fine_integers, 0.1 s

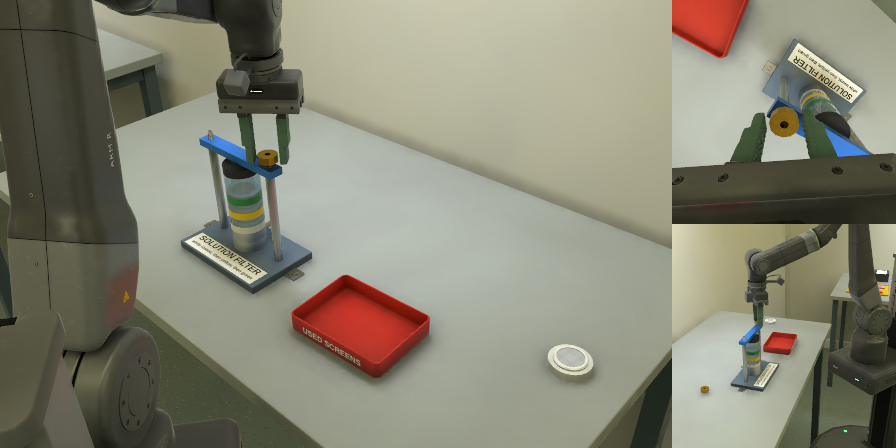R 465 -204 202, 0 0 -100, 26 97 0, 37. Camera -444 -193 668, 83 -10 -55, -14 -99 -4
46507,-20426,20175,4112,31126,12,3729

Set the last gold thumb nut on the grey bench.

46594,-20378,20218,12157,28956,6,3729
